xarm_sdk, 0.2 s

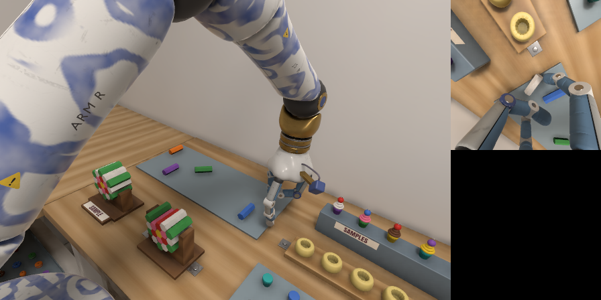R 550 -160 871, 0 -1 -100, -28 96 -1, 58, tips 0 28 103, 36 20 147, -35 20 146. Base. Camera 81 -240 1252, 79 39 -48, 47 -88 7
arm.set_servo_cartesian([550.1, -159.7, 871.4, -179.5, -0.2, -163.7])
arm.set_gripper_position(345)
arm.move_thumb(0.0, 28.3, 102.8)
arm.move_index(35.8, 20.5, 146.8)
arm.move_middle(-35.4, 20.5, 146.5)
base.move(0.0, 0.0, 0.0)

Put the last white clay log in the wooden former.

arm.set_servo_cartesian([550.2, -159.7, 854.1, -179.5, -0.2, -163.7])
arm.move_thumb(0.0, 28.3, 101.8)
arm.move_index(36.1, 20.6, 146.9)
arm.move_middle(-36.0, 20.8, 146.3)
base.move(-0.1, -0.2, 0.0)
